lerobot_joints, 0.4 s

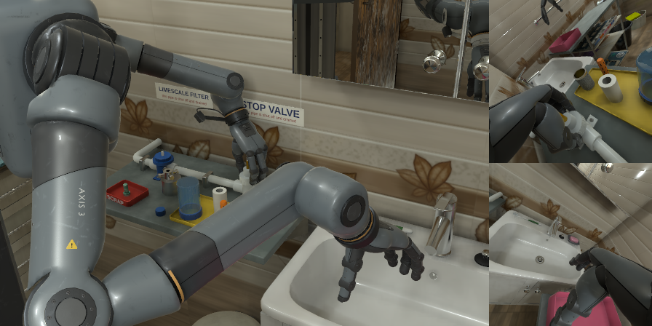R joints -32 35 15 131 38 -63 4, 390 -425 216, 0 1 -100, 100 0 0, 96, tips 17 -13 122, 29 106 123, 6 107 125, -18 107 121. L joints 45 43 -63 67 106 -53 -78, 569 184 67, 1 0 -100, -3 100 0, 40, tips 16 -18 124, 26 -75 125, 6 -74 124, -14 -43 56. Torso joints 910. Base. Camera -158 -917 819, 48 74 -48, 82 -57 -5
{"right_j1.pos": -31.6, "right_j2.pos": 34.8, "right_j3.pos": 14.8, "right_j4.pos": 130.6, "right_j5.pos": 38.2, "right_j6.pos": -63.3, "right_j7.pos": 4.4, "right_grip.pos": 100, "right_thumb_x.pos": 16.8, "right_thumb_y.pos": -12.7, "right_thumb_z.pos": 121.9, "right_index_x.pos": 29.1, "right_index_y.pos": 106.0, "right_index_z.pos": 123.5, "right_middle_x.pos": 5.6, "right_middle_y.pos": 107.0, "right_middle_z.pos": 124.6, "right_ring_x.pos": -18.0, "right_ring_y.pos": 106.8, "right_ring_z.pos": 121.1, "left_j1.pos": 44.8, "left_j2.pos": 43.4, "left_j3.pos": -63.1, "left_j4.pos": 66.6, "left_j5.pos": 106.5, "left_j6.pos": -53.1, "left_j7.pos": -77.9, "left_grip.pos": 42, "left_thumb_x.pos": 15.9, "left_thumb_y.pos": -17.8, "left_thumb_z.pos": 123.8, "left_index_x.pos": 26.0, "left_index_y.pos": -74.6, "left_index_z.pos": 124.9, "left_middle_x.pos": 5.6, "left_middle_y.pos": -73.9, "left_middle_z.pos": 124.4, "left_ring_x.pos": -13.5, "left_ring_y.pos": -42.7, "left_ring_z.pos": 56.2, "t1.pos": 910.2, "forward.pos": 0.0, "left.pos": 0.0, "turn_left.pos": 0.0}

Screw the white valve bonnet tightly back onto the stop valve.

{"right_j1.pos": -31.6, "right_j2.pos": 34.8, "right_j3.pos": 14.9, "right_j4.pos": 130.6, "right_j5.pos": 38.3, "right_j6.pos": -63.3, "right_j7.pos": 4.4, "right_grip.pos": 100, "right_thumb_x.pos": 16.8, "right_thumb_y.pos": -12.7, "right_thumb_z.pos": 121.9, "right_index_x.pos": 29.1, "right_index_y.pos": 105.9, "right_index_z.pos": 123.5, "right_middle_x.pos": 5.6, "right_middle_y.pos": 107.0, "right_middle_z.pos": 124.6, "right_ring_x.pos": -18.0, "right_ring_y.pos": 106.8, "right_ring_z.pos": 121.1, "left_j1.pos": 42.2, "left_j2.pos": 50.7, "left_j3.pos": -68.7, "left_j4.pos": 80.4, "left_j5.pos": 94.8, "left_j6.pos": -34.5, "left_j7.pos": -47.0, "left_grip.pos": 49, "left_thumb_x.pos": 16.2, "left_thumb_y.pos": -12.6, "left_thumb_z.pos": 123.4, "left_index_x.pos": 26.7, "left_index_y.pos": -81.1, "left_index_z.pos": 124.9, "left_middle_x.pos": 5.6, "left_middle_y.pos": -80.4, "left_middle_z.pos": 124.4, "left_ring_x.pos": -13.3, "left_ring_y.pos": -42.0, "left_ring_z.pos": 56.9, "t1.pos": 910.0, "forward.pos": 0.0, "left.pos": 0.0, "turn_left.pos": 0.0}
